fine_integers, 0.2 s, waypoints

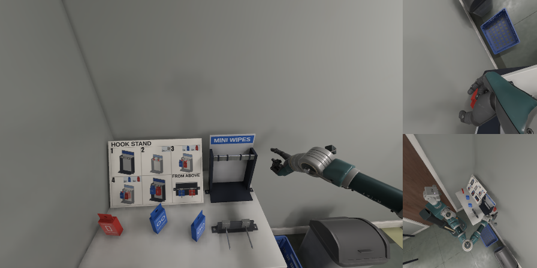R 465 -554 193, 98 -11 -16, -18 -23 -96, 28, tips 16 13 124, 15 70 126, 6 43 74, -10 40 67, -21 39 60. Base. Head -24 30. Camera 133 -43 612, 79 -35 -50, -41 -91 0
46473,-55410,19295,-14728,12806,-13654,2813,1551,1346,12449,1524,7007,12551,594,4311,7400,-974,3975,6666,-2104,3905,5965,0,0,0,-4195,5250

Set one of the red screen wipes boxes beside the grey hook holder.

46920,-55406,18954,-15733,10747,-14906,1727,1547,2339,12447,1515,6523,12534,602,4329,7457,-980,3981,6644,-2115,3887,6050,0,0,0,-4182,5275
